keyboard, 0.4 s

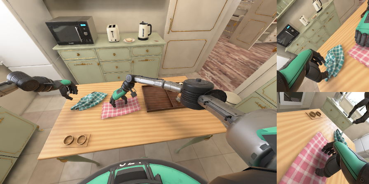R -128 543 380, 1 100 -1, -96 1 -28, 63, tips 14 7 124, 21 86 125, 4 86 125, -13 86 122, -28 88 109. L -383 414 353, 0 100 -1, -9 -1 -100, 29, tips 15 -25 124, 21 -68 125, 4 -69 125, -12 -68 121, -28 -70 109. Base. Head -8 46. Camera 566, 0 74 68, 100 0 0

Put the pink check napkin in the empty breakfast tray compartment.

R> d1 f11 s2 L> x1
